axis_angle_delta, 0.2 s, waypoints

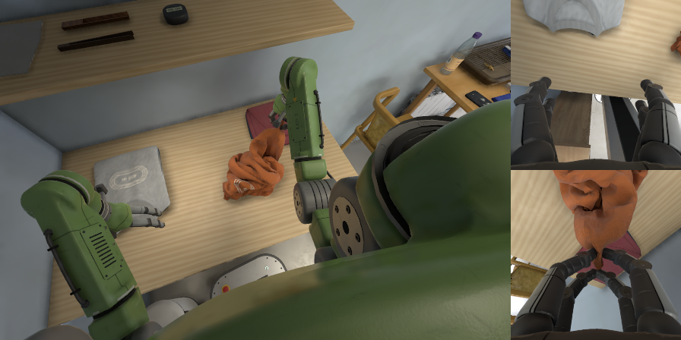R 513 -341 237, 23 -9 -97, 80 58 14, 2, tips 19 -3 147, 18 15 147, -18 4 147, -18 -4 147. L 359 221 231, 0 0 -100, 0 -100 0, 126, tips 18 74 147, 18 -74 147, -18 -74 147, -18 74 147. Base. Head -25 62. Camera 91 -28 835, 43 -20 -88, -43 -90 0

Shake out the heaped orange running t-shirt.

right position: -0.1 -0.5 3.1; rotation: -0.28 -0.96 0.00 3.0; gripper: 0.0; thumb: 0.0 3.5 -2.7; index: 0.0 -4.9 -3.7; middle: 0.0 -4.7 -4.2; ring: 0.0 4.7 -4.2
left position: 0.0 0.0 0.0; rotation: -0.27 -0.95 -0.16 0.1
